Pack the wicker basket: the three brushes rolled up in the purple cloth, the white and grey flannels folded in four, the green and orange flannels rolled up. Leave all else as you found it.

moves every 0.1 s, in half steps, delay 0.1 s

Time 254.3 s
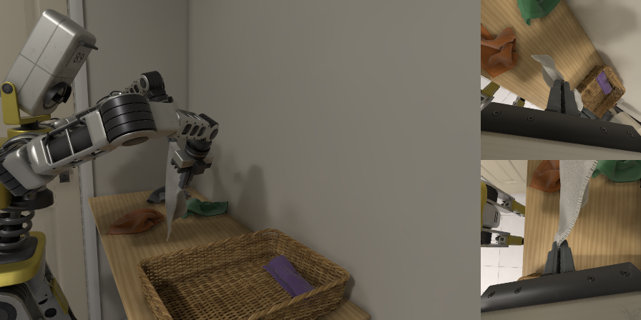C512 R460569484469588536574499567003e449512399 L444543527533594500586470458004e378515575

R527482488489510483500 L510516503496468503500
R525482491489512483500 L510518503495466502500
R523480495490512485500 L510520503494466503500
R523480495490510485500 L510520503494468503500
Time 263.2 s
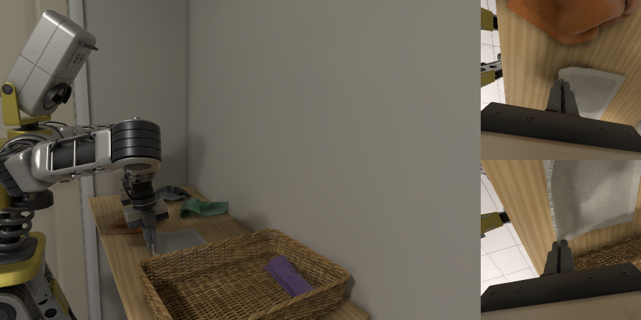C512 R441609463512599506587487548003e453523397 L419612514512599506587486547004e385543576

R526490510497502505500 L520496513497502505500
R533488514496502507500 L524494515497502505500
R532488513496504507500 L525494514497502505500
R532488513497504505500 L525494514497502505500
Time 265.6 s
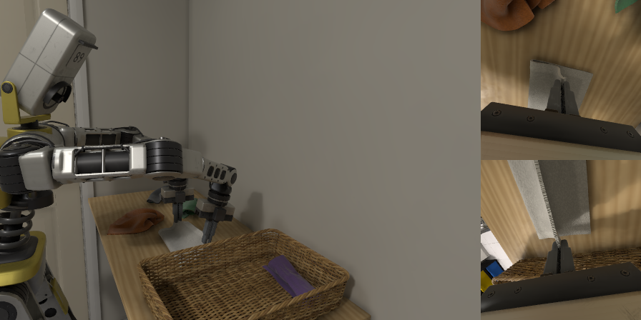C512 R478613480475596487585528544003e458536426 L447618530500600500589500546004e390547571

R518522508497500505500 L514516508
R518522510496500507500 L514518508
R516524509496500507500 L512518507
R512522507 L509516505
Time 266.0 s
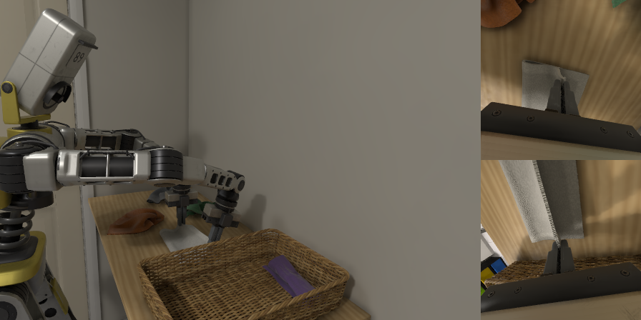C512 R482618481471594485584533543003e457542434 L450621531500600501589500546004e391550570

R509520505 L504514502
R508520502 L500514500e505502496
R508520502 L500514500e505500496
R505512503 L502508501
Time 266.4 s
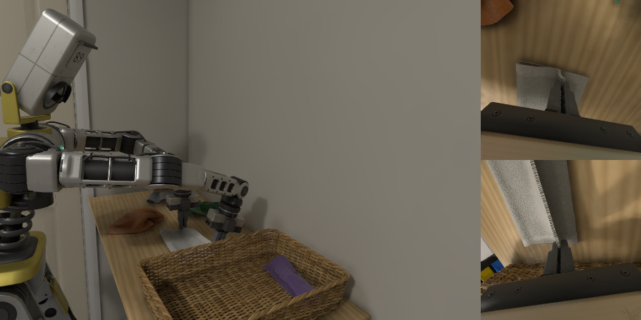C512 R484623482470594485584534543003e456547439 L451625532500600501589500546004e392551569

L500504500499500502500
hold
R498500499499500502500
hold
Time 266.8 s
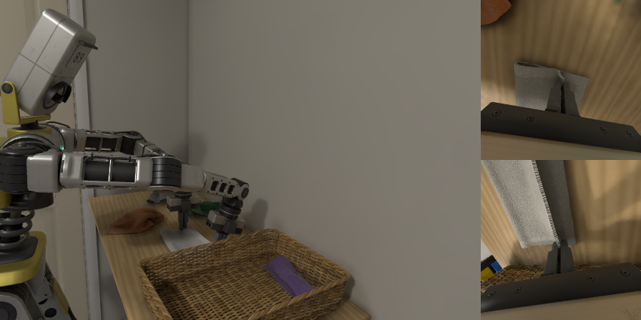C512 R485624483470594485584533543003e456548440 L451625532499600500589500546004e392551568

L500500500
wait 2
R502502501 L498504499
R502504501 L496506498498500499500
R502506501 L496508498
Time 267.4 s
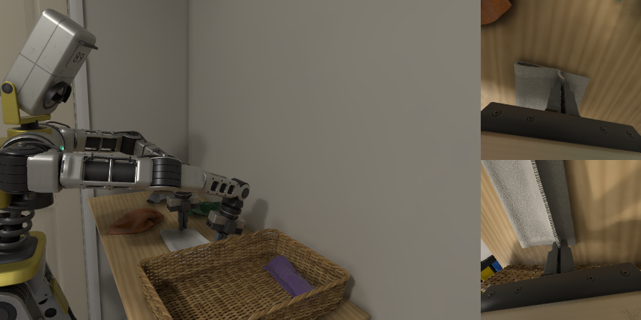C512 R485624483470594484584534543003e455549441 L451626532500600500589500546004e392551568

R502504501 L496508498
R502504501 L496508498
R502504501500500500510 L496506498500500500510
R502504501499500502506 L500504500500500500503
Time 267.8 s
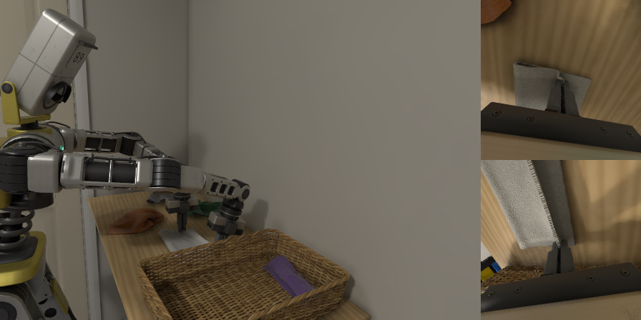C512 R485625483470594484584534543005e455550442 L450627531500600500589500546004e392552569

R504504502499500502500 L504504502500500500497
R504504502502500501500 L505502503500500500497
R504504502503500499505 L505502503500500500505
R504504500504500497500 L505502503
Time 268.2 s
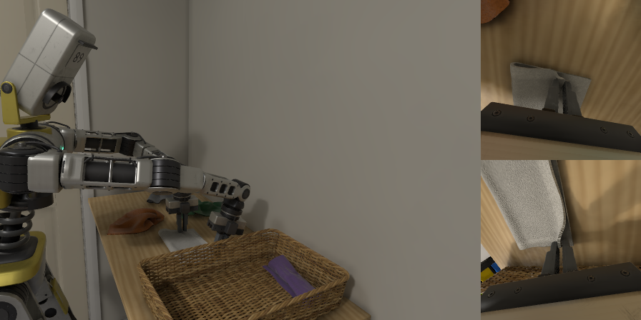C512 R486625483471594485584533542007e455550443 L451628531500600500589500546008e392553568

R504504500502498496506 L507502504500500500511
R503502499502498496500 L508500502
R502502501 L506500501500500500505
R504502502504500497500 L505500503
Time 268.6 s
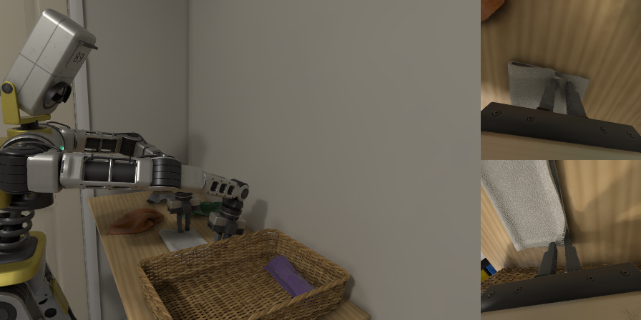C512 R486625484474596486585530544015e455549441 L452628532500600500589500546024e392553568

R504502502502500496505 L505502503500500500505
R504500502502500496500 L507502504
R504500502502500496500 L505500503500502500505
R504500502502500496500 L505500503
